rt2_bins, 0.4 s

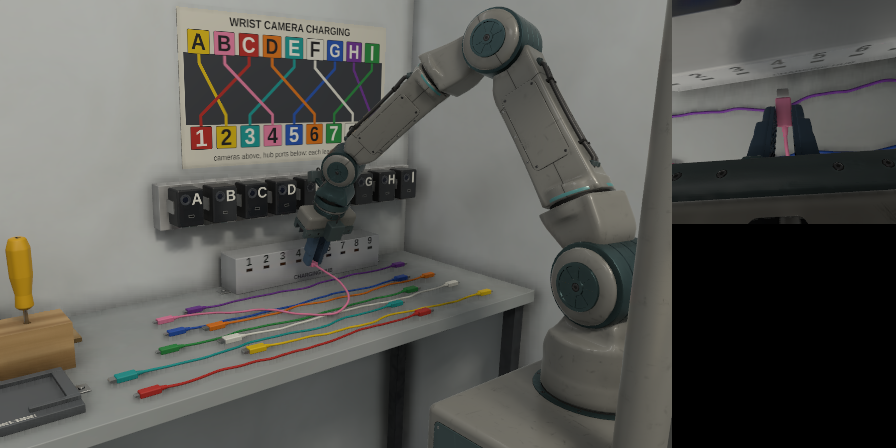R 641 79 67, 43 0 -90, -5 -100 -3, 15. Camera -347 766 401, 78 -59 -21, -60 -80 2

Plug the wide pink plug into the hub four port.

0 136 129 125 127 129 142 254
